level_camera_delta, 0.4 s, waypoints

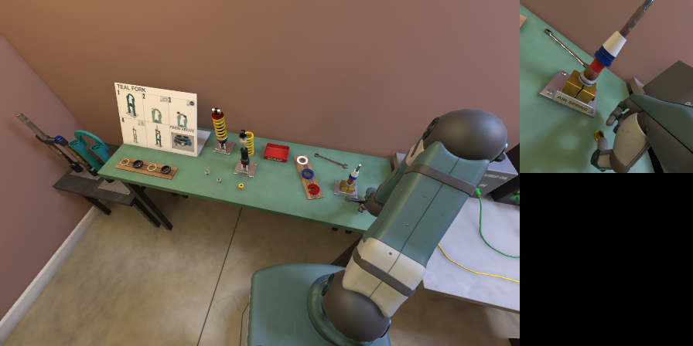R 439 789 423, 4 100 5, 59 -6 81, 14, tips 17 26 107, 17 68 108, 6 44 73. Base. Camera 798, 0 80 60, 100 0 0

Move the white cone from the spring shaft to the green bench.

R500476500500500500501t500500500i500500500m500500501 B500500500
